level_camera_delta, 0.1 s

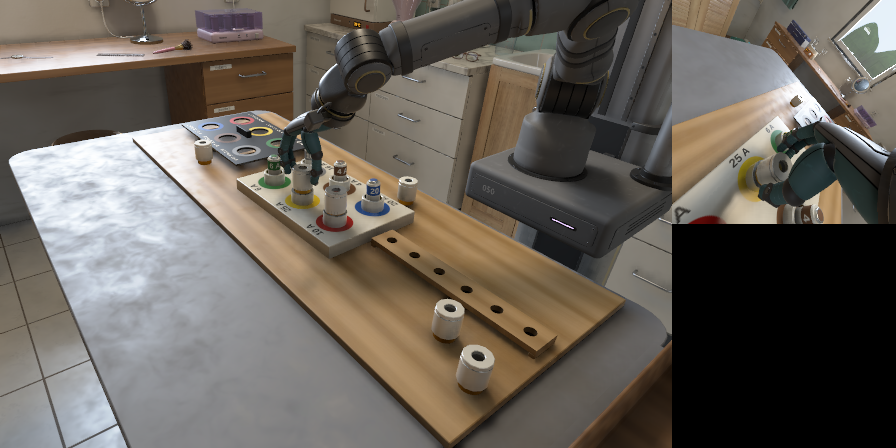R -40 322 691, 1 100 -1, -69 1 72, 44, tips 13 10 105, 20 67 105, 5 67 105. Base. Camera 408, 2 52 86, 100 -4 0

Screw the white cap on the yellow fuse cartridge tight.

R501501500500427501501t499500500i500500500m500500500 B500500500
